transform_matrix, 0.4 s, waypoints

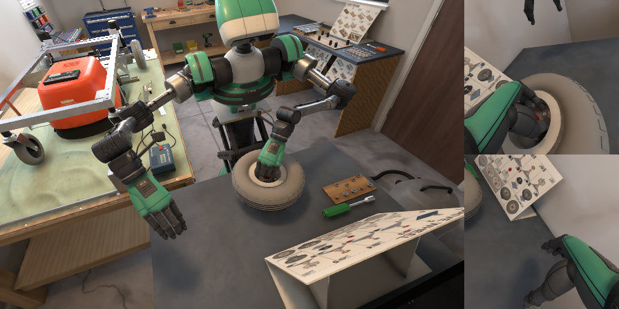R 583 -436 194, 0 0 -100, 89 46 0, 95, tips 15 -8 124, 21 102 126, 4 102 125, -12 103 122, -27 100 104. L 469 -118 103, -11 -19 -98, -72 69 -5, 7, tips 15 -31 125, 16 -62 125, 6 -43 73, -10 -40 65, -22 -39 59. Base. Camera 939 -349 690, -70 20 -69, 34 94 -7
right matrix: -0.462 0.887 0.002 0.583 0.887 0.462 0.001 -0.436 0.000 0.002 -1.000 0.194; gripper: 0.095; thumb: 0.015 -0.008 0.124; index: 0.021 0.102 0.126; middle: 0.004 0.102 0.125; ring: -0.012 0.103 0.122; little: -0.027 0.100 0.104
left matrix: -0.688 -0.717 -0.112 0.469 -0.694 0.695 -0.188 -0.118 0.213 -0.051 -0.976 0.103; gripper: 0.007; thumb: 0.015 -0.031 0.125; index: 0.016 -0.062 0.125; middle: 0.006 -0.043 0.073; ring: -0.010 -0.040 0.065; little: -0.022 -0.039 0.059
base: 0.000 0.000 0.000

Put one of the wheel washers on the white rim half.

right thumb: 0.015 -0.009 0.124; index: 0.021 0.102 0.125; little: -0.028 0.102 0.104
left matrix: -0.688 -0.717 -0.112 0.468 -0.694 0.695 -0.188 -0.118 0.213 -0.052 -0.976 0.111; gripper: 0.005; thumb: 0.016 -0.032 0.124; index: 0.016 -0.061 0.125; middle: 0.006 -0.043 0.072; ring: -0.010 -0.041 0.065; little: -0.021 -0.039 0.059
base: 0.000 0.000 -0.001
